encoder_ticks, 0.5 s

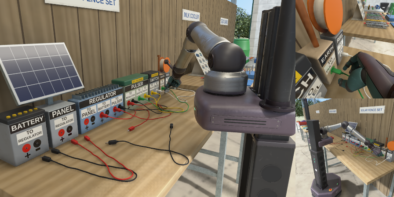R joints 74 75 2 50 0 5 47, 328 -750 64, 54 -19 -82, -33 -94 0, 15, tips 15 26 124, 15 69 125, 7 43 74, -10 41 65, -22 39 59. Torso joints 742. Base. Camera 176 799 425, 18 -95 -27, -98 -18 0
2890,2902,2070,2620,2053,2106,2578,15,15,26,124,15,69,125,7,43,74,-10,41,65,-22,39,59,742,0,0,2048

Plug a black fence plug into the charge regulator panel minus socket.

2916,2743,2103,2918,2044,1969,2552,14,15,26,125,15,67,125,6,43,74,-10,40,66,-21,39,59,742,-1,0,2046
